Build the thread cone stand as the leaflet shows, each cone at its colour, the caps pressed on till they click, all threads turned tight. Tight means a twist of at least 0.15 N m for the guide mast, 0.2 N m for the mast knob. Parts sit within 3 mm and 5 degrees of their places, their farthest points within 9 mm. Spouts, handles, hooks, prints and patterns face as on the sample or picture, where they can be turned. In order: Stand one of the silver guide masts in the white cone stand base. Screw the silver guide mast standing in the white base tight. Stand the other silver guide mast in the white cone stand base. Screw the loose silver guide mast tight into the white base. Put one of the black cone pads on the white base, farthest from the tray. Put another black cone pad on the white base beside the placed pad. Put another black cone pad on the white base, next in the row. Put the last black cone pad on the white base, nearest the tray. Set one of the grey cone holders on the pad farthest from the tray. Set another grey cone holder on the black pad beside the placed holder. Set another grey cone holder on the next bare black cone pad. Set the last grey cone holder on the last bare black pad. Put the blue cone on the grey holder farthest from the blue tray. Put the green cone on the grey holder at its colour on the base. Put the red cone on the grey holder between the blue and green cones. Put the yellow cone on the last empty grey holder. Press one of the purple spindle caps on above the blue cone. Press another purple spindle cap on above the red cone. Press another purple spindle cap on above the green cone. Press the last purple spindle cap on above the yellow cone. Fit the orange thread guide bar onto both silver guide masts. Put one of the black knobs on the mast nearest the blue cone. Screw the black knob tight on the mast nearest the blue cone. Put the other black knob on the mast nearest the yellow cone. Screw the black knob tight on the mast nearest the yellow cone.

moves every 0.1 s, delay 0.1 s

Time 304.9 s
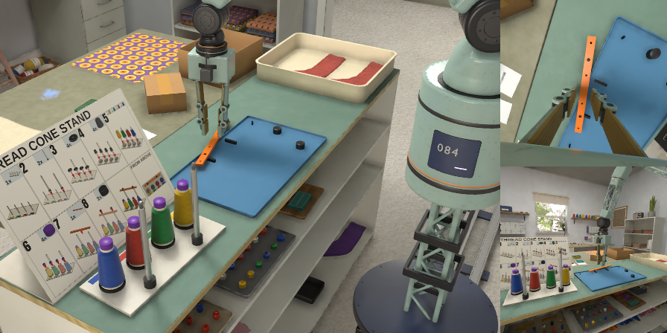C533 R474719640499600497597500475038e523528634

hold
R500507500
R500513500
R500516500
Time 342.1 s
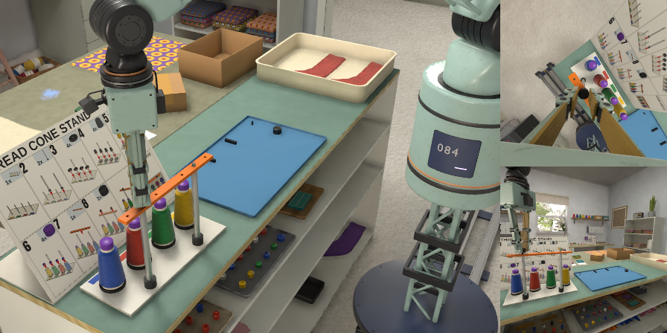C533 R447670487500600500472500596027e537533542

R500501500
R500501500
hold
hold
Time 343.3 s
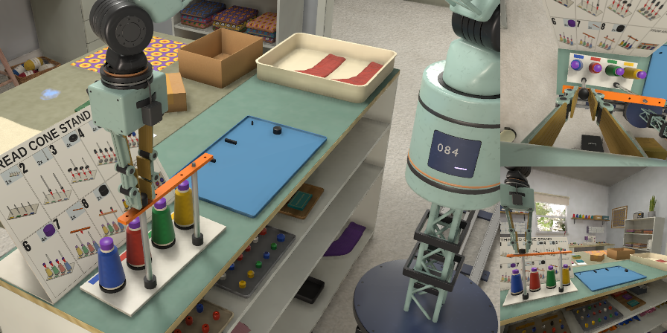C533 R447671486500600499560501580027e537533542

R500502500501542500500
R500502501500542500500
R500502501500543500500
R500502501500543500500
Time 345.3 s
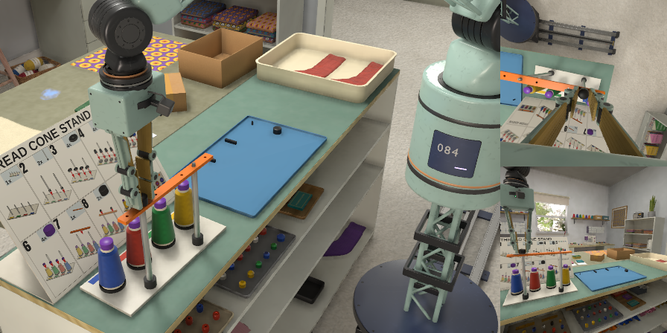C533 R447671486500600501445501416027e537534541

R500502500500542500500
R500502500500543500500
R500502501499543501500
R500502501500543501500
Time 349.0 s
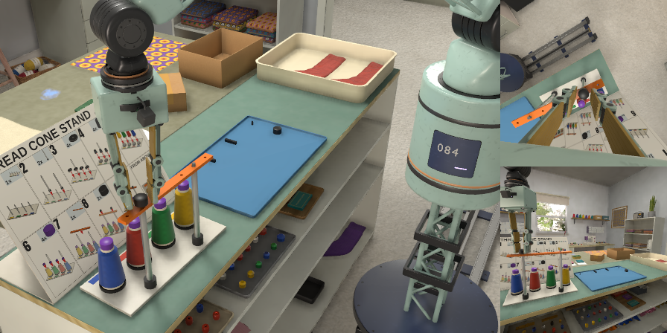C533 R447672487500600500412500453037e537534542

R500500500500458500500
R500500500500458500500
R500500500501457500500
R500500500501458500500
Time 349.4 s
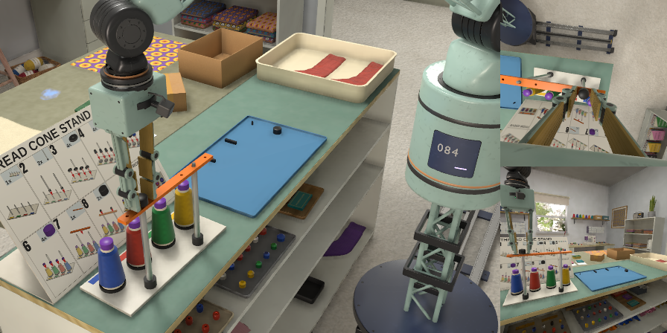C533 R447672487500600500455500411037e537534542

R501500500500458500500
R500500500500458500500
R500499500500457500500
R500500500500457500500
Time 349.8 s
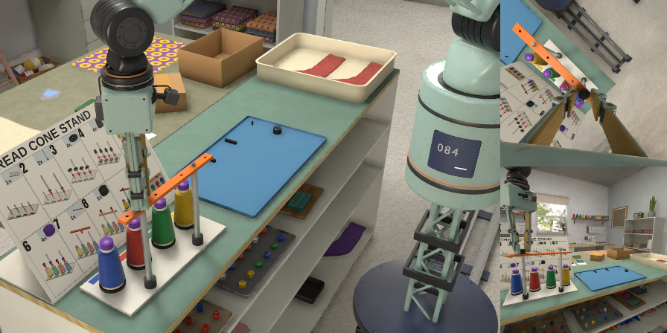C533 R447671487500600500508500400037e537533542

R500501500500458500500
R500500500500458500500
R500500500500458500500
R500500500501458500500
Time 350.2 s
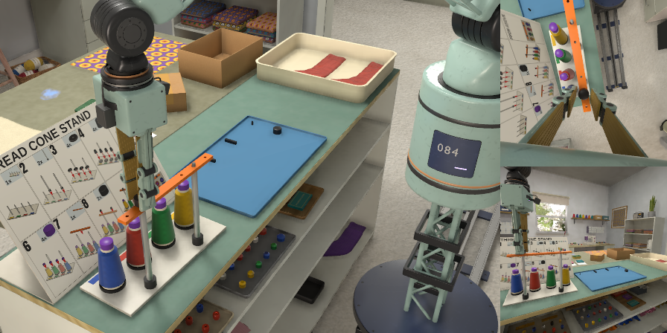C533 R447672486500600500570500429037e537534542

R500500500501458500500
R500500499500457500500
R500500500500457500500
R500499501500458500500
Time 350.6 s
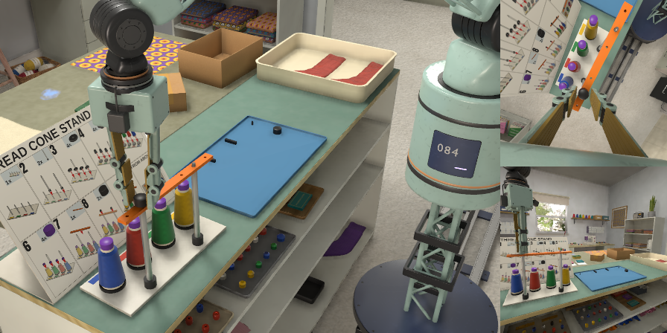C533 R447672486500600500599500483037e537534542

R500500500500458500500
R500501500500458500500
R500500500500458500500
R500500500500458500500
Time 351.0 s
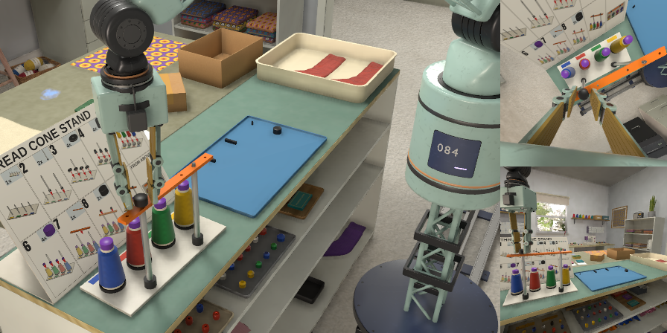C533 R447672487500600500593500536037e537534542

R500500500500457500500
R500500500500457500500
R500500500500458500500
R500500500500458500500
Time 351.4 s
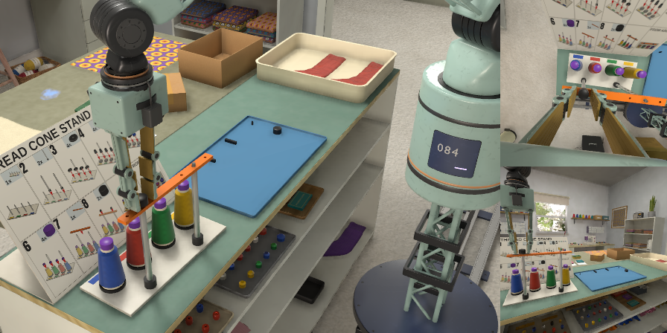C533 R447671486500600500548500588037e537534542

R500500500500458500500
R500500500500460500500
R500500500500466500500
R500500500500473500500
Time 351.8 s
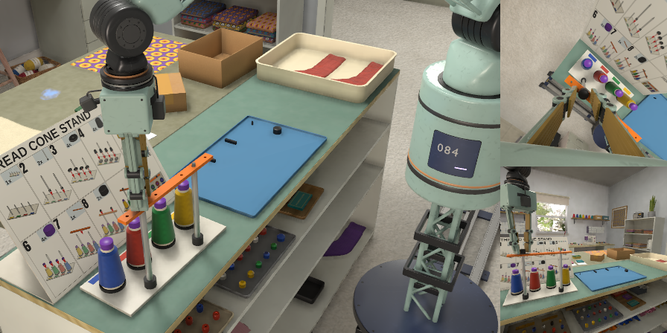C533 R447671487500600500490500600037e537534542

R500500500500482500500
R500500500500490500500
R500500500500496500500
hold
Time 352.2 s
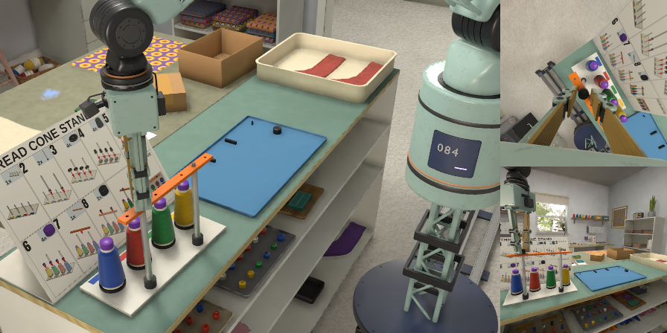C533 R447672487500600500468500595037e537534542

hold
R500500500500500500482
hold
hold
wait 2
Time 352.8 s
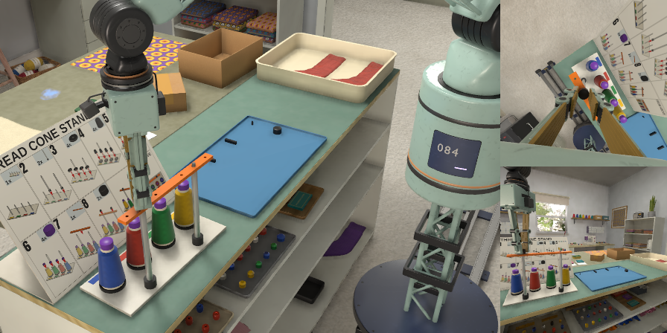C533 R447672486500600500467500594028e537534542

hold
hold
hold
R500500500500507500500
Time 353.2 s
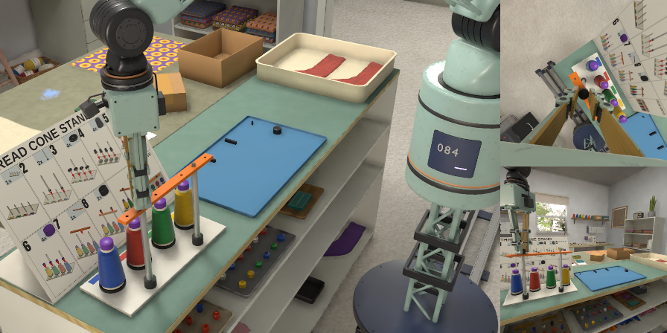C533 R447672486500600500467500594027e537534542

R500500500500522500500
R500500500500536500500
R500500500500542500500
R500500501500542500500
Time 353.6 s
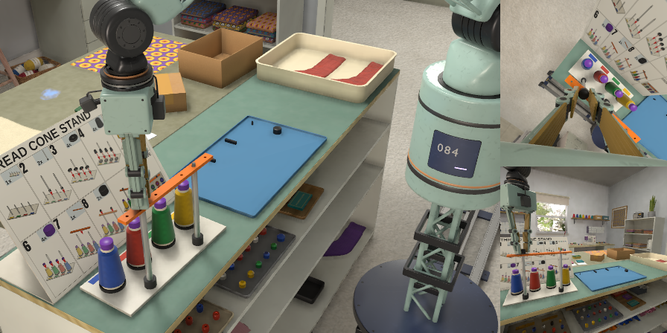C533 R447672486500600500503500600027e537534542

R500500501500542500500
R500500501500543500500
R500500500500543500500
R500500500500542500500
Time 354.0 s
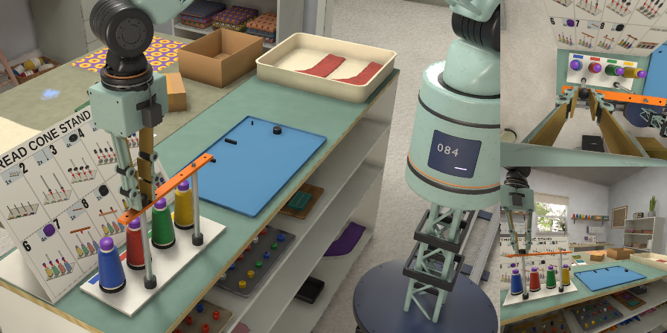C533 R447672486500600500554500584027e537534542

R500500501500542500500
R500500501500542500500
R500500501500543500500
R500500501500542500500
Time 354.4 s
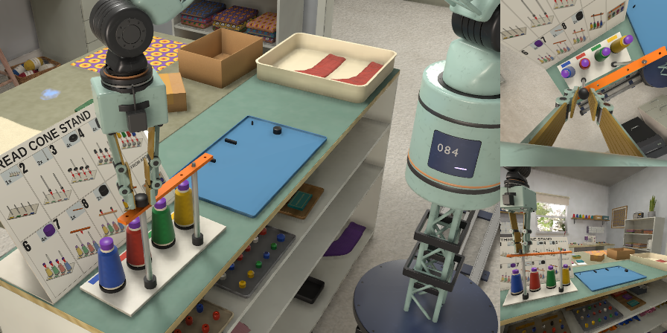C533 R447672486500600500596500530027e537534542

R500500501500542500500
R500500501500542500500
R500500501500543500500
R500500501500543500500
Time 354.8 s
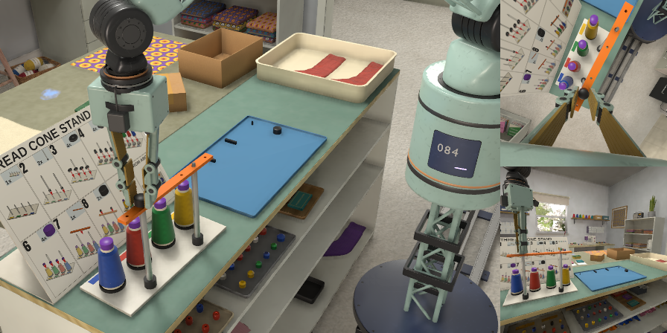C533 R447672486500600500597500476027e537534542

R500500501500542500500
R500500501500542500500
R500500501500542500500
R500500501500543500500
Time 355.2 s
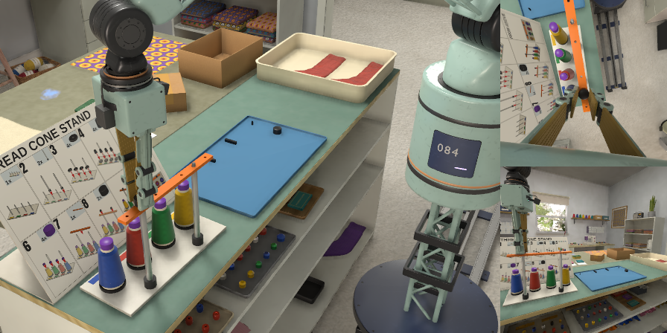C533 R447672486500600500559500419027e537534542

R500500501500542500500
R500500501500542500500
R500500500500542500500
R501500500500543500500
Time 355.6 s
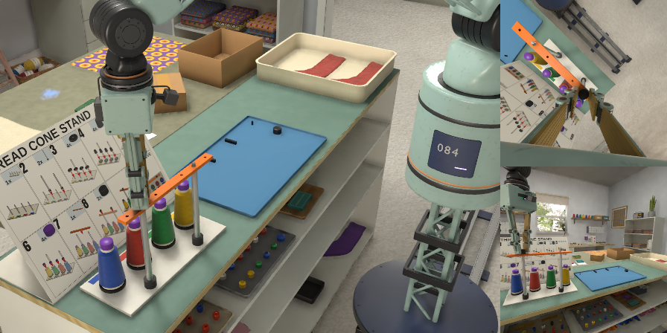C533 R447672486500600500501500400027e537534542

R501500500500543500500
R500500501500542500500
R500500501500542500500
R500500500500543500500
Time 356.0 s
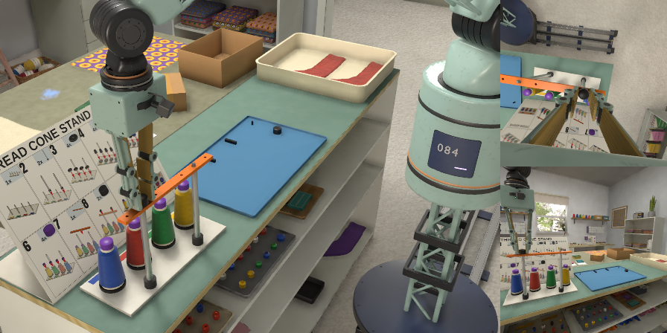C533 R447672487500600500443500418027e537534542

R500500500500543500500
R500500500500542500500
R500500500500542500500
R500500500500542500500
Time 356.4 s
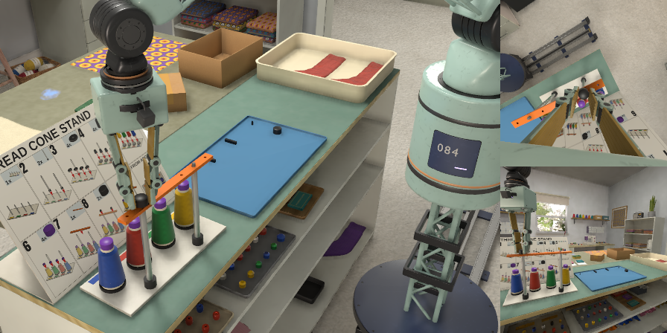C533 R447672487500600500408500460027e537534542

R500500500500542500500
R500500500500542500500
R500500500500543500500
R500500500500540500500
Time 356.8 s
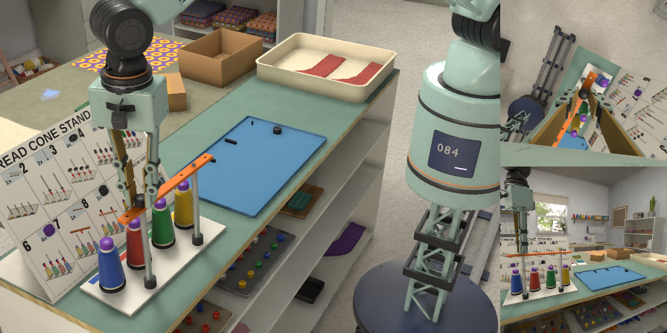C533 R447672487500600500404500528027e537534542

R500500500500534500500
R500500500500527500500
R500500500500518500500
R500500500500511500500
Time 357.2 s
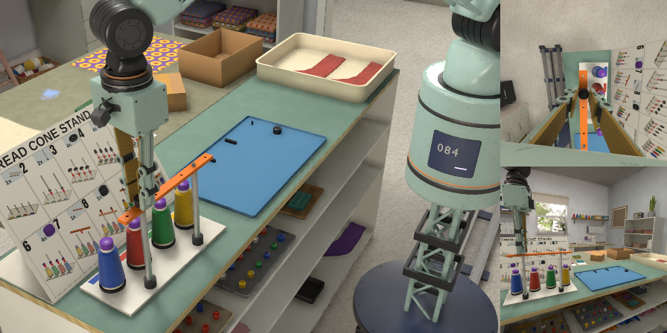C533 R447672487500600500424500566027e537534542

hold
hold
R500500500500500500510
hold
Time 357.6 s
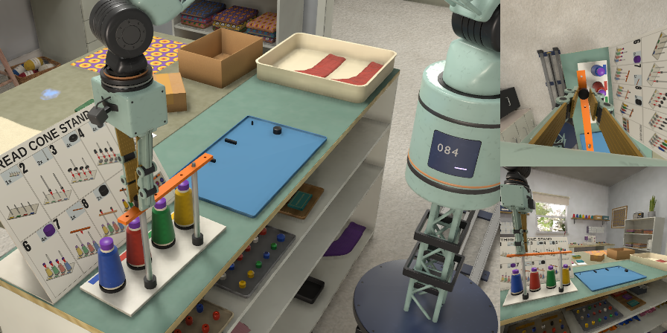C533 R447672486500600500431500573027e537534542

hold
hold
R500500500500498500500
R500500500500486500500
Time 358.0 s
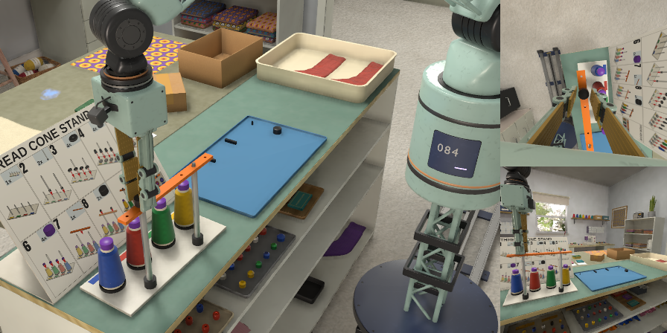C533 R447672487500600500431500573037e537534542

R500500500500470500500
R500500500500460500500
R500500500500457500500
R500500500500457500500
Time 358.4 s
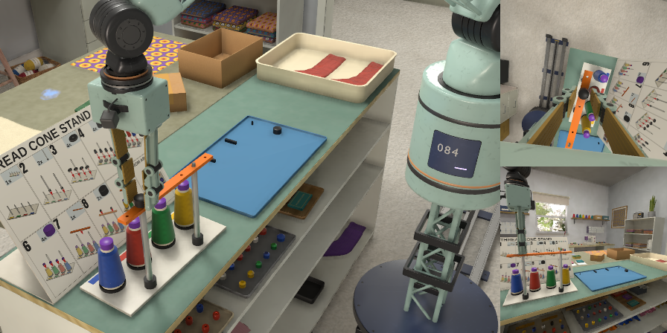C533 R447672487500600500407500536037e537534542

R500500500500457500500
R500500500500458500500
R500500500500458500500
R500500500500458500500
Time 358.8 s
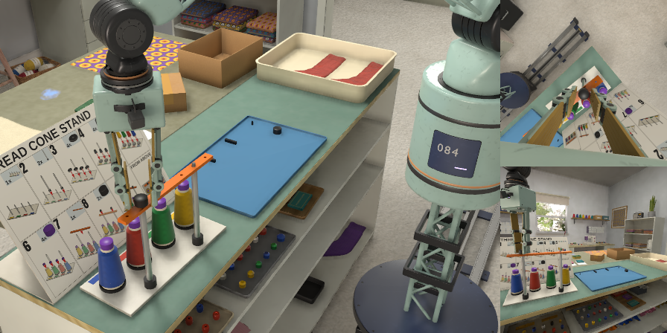C533 R447672486500600500403500475037e537534542

R500500500500457500500
R500500500500457500500
R500500500500458500500
R500500500500458500500
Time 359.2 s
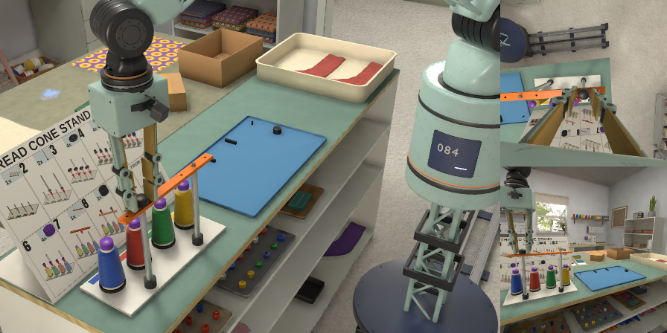C533 R447672486500600500436500423037e537534542

R500500500500458500500
R500500501500458500500
R500500501500458500500
R500500500500457500500
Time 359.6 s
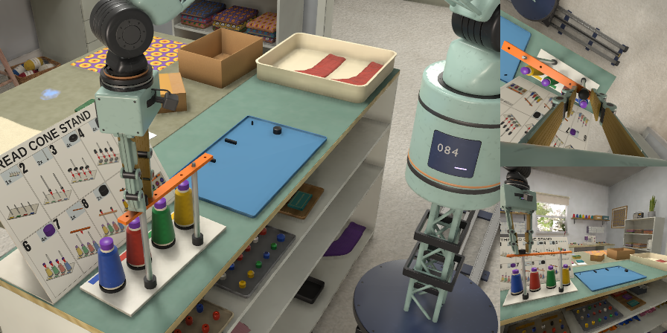C533 R447672487500600500492500400037e537534542

R500500499501457500500
R500500500501458500500
R500500500500458500500
R500500500500458500500
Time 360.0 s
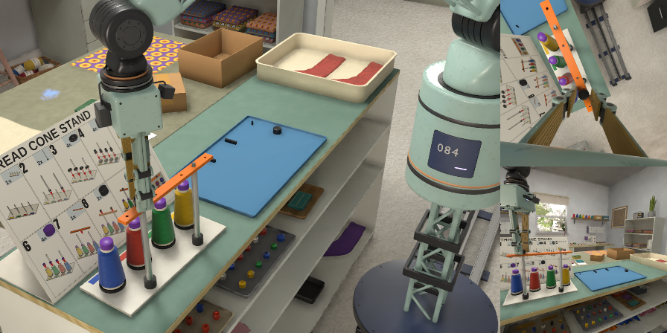C533 R447672487500600500552500415037e537534542

R500500500500458500500
R500500500500457500500
R499500500500457500500
R500500500500458500500
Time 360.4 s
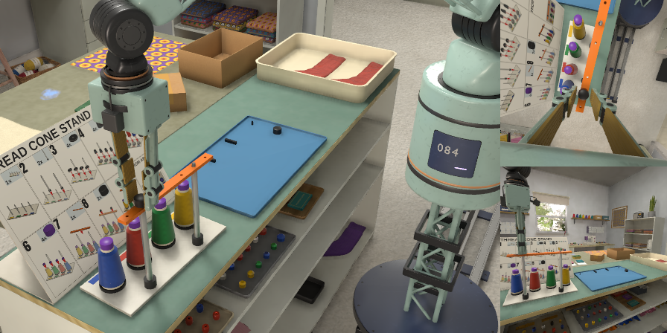C533 R447672487500600500592500461037e537534542

R500500500500458500500
R500500500500458500500
R500500500500457500500
R500500500500458500500
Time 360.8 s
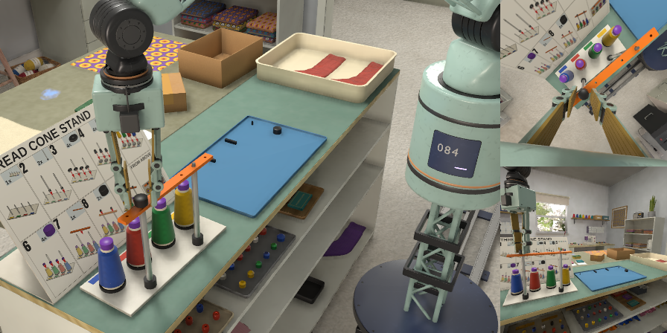C533 R447672487500600500598500522037e537534542

R500500500500458500500
R500499500500458500500
R500500500500457500500
R500500500500457500500
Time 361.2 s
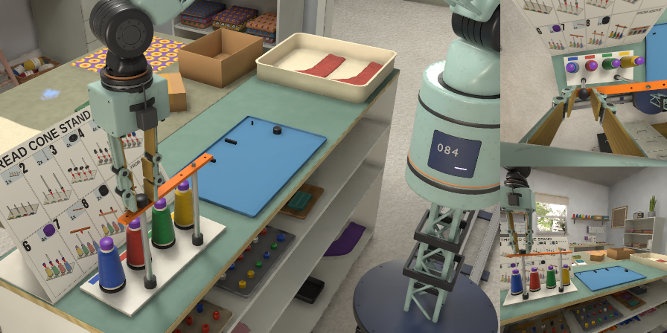C533 R447672487500600500572500569037e537534542

R500500500500458500500
R500500500500458500500
R500500500500458500500
R500500500500463500500
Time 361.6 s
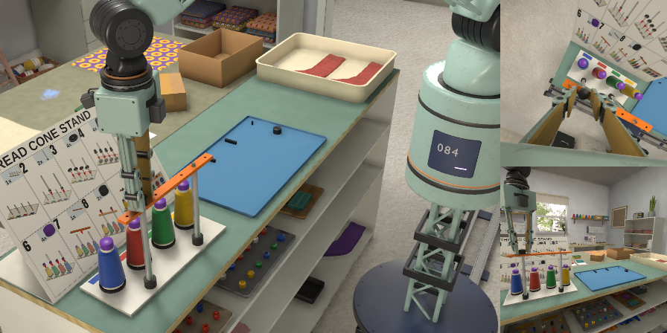C533 R447672487500600500510500599037e537534542

R500500500500469500500
R500500500500478500500
R500500500500486500500
R500500500500493500500
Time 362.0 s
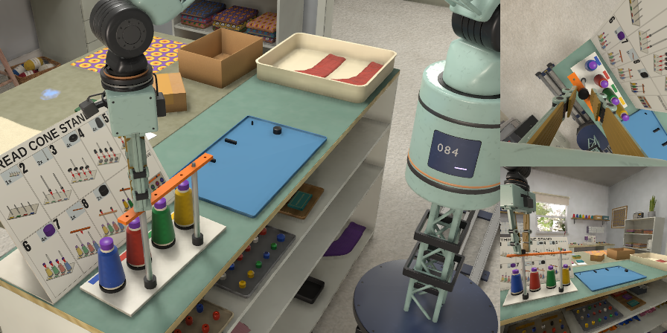C533 R447672487500600500470500595037e537534542

hold
hold
hold
R500500500500500500482
hold
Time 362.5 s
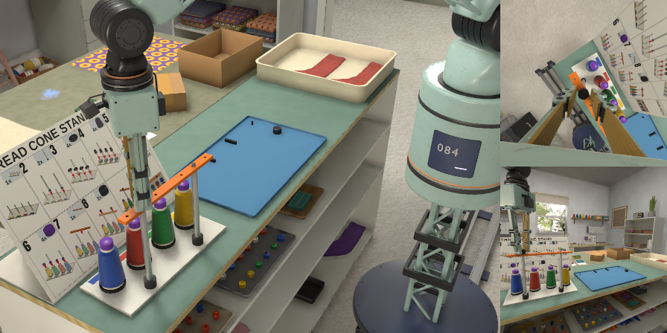C533 R447672487500600500466500594037e537534542

hold
hold
hold
hold
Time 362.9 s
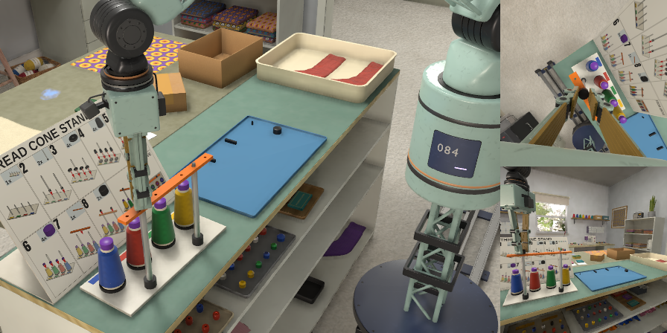C533 R447672486500600500466500594027e537534542

R500500500500501500490
R500500500500514500500
R500500500500531500500
R500500501500540500500
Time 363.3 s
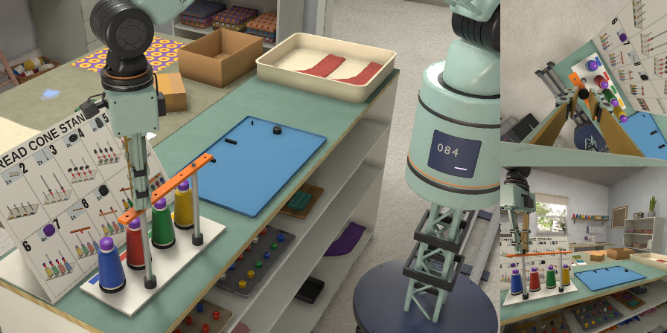C533 R447672486500600500473500596026e537534542

R500500501500542500500
R500500500500542500500
R500500500500543500500
R500500500500543500500
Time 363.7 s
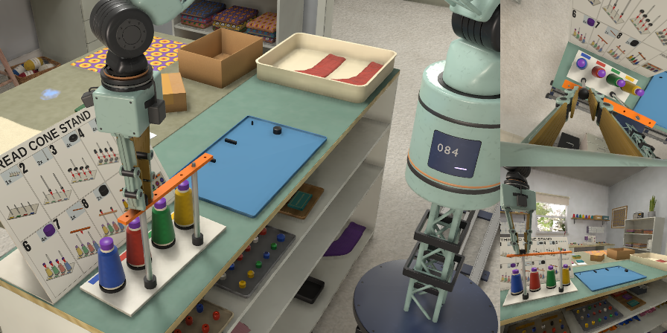C533 R447672486500600500532500595026e537534542

R500500501500542500500
R500500501500542500500
R500500501500543500500
R500500500500543500500
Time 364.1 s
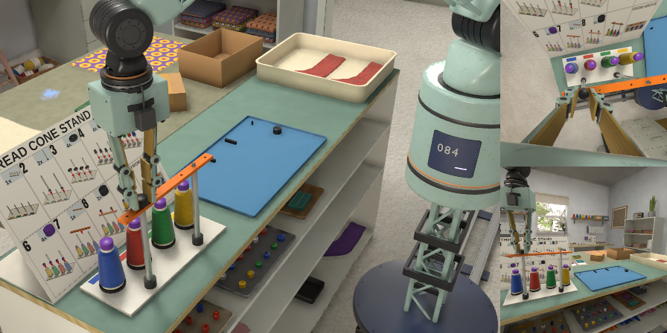C533 R447672486500600500582500558026e537534542

R500501501500542500500
R500500501500542500500
R500500501500543500500
R500500501500543500500
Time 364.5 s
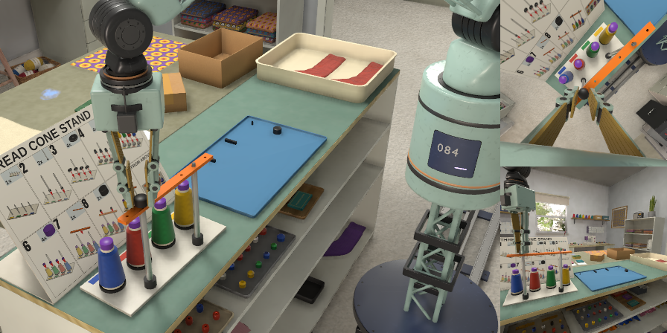C533 R447672486500600500600500500026e537534542

R500500501500542501500
R500500501500542501500
R500501501500542500500
R500500501500542500500
